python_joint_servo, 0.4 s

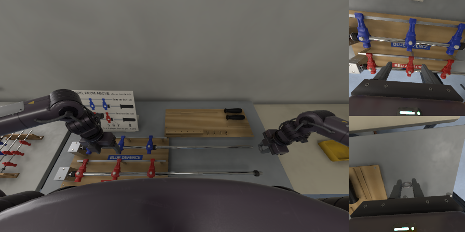R joints 86 90 -115 103 -61 -6 11, 338 -472 84, 0 0 -100, -100 0 0, 27. L joints 107 76 -123 130 -79 -1 -38, 298 302 170, -15 -1 -99, 0 -100 1, 80. Torso joints 823. Base. Head 0 56. Camera 125 -1 714, 56 0 -83, 0 -100 0
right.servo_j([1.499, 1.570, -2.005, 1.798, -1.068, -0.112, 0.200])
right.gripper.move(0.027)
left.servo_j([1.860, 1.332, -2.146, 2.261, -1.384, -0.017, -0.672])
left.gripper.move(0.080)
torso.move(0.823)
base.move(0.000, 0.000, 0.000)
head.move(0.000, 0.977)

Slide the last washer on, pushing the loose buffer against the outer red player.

right.servo_j([1.526, 1.880, -2.082, 2.023, -1.053, -0.219, 0.080])
right.gripper.move(0.017)
left.servo_j([1.862, 1.330, -2.144, 2.260, -1.387, -0.012, -0.671])
torso.move(0.821)
head.move(0.001, 0.975)
